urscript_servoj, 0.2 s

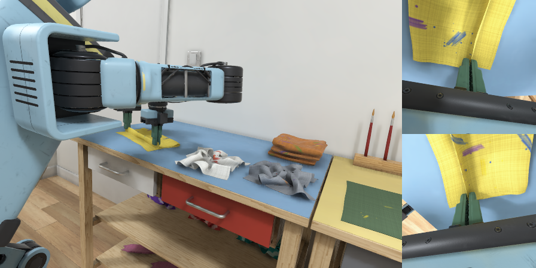R joints 127 30 -96 109 91 -85 7, 476 -102 806, 0 -1 -100, 95 -32 0, 3. L joints 126 31 -95 90 92 -86 -49, 565 145 808, 0 0 -100, -95 32 0, 2. Torso joints 294. Base. Camera -199 -667 1058, 85 47 -23, 50 -86 9
servoj([2.2221, 0.5303, -1.6777, 1.9017, 1.5858, -1.4857, 0.1199]) # right
rq_move(248) # right
servoj([2.2024, 0.5324, -1.6562, 1.5764, 1.6025, -1.4995, -0.8550]) # left
rq_move(250) # left
set_torso([0.294])
set_base([0.000, 0.000, 0.0000])

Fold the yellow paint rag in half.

servoj([2.2197, 0.5303, -1.6795, 1.9016, 1.5833, -1.4853, 0.1203]) # right
rq_move(241) # right
servoj([2.1995, 0.5336, -1.6580, 1.5799, 1.5989, -1.4982, -0.8530]) # left
rq_move(255) # left
